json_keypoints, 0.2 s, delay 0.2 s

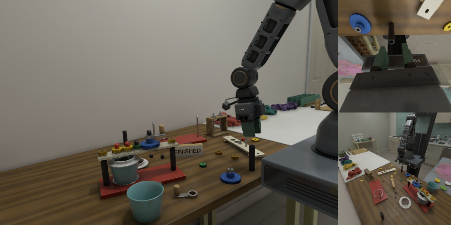R 308 56 141, -15 -3 -99, 19 -98 1, 35. Base. Camera -142 678 365, 83 -53 -19, -55 -83 -6
{"arm": {"points": [326.0, 59.9, 259.2, 303.2, 82.9, 140.4, 313.6, 28.6, 140.8]}, "base": [0.0, 0.0, 0.000]}

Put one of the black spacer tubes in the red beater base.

{"arm": {"points": [325.8, 62.6, 247.8, 303.5, 86.1, 129.0, 313.9, 31.8, 129.2]}}
